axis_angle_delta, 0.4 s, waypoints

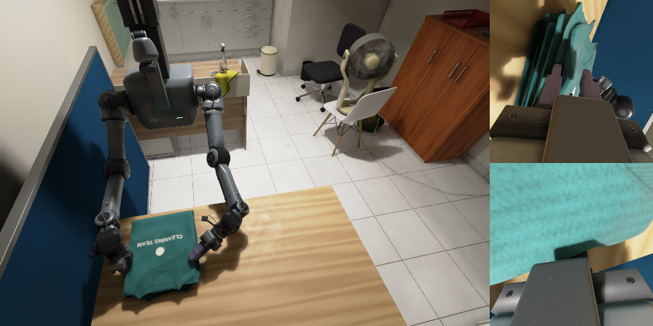R 748 -197 804, 28 1 -96, 96 7 28, 6. L 747 85 853, 44 -80 -41, 20 -36 91, 30. Base. Camera 1136 218 1838, -66 12 -75, 17 98 1

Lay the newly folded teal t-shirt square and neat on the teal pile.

right position: 0.0 0.1 0.0; rotation: 0.98 0.04 0.19 0.1; gripper: 0.8
left position: 0.1 -0.5 -0.1; rotation: -0.16 -0.81 0.56 0.1; gripper: 2.7
base: 0.0 0.0 0.0
